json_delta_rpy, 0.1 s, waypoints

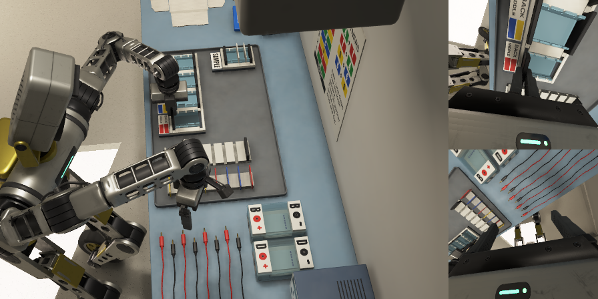R 490 -44 332, 0 0 -100, 0 -100 0, 110. L 259 383 86, 1 0 -100, 92 38 1, 7. Base. Camera 748 -671 1559, -16 54 -83, 96 29 0

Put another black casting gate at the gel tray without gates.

{"right": {"position": {"x": 0.1, "y": 0.0, "z": 0.1}}, "left": {"position": {"x": -0.6, "y": 0.7, "z": -6.0}, "rotation": {"roll": 0.0, "pitch": 0.4, "yaw": -0.1}, "grip": 0.05}, "base": {"forward": -0.1, "left": 0.0, "turn_left": 0.0}}
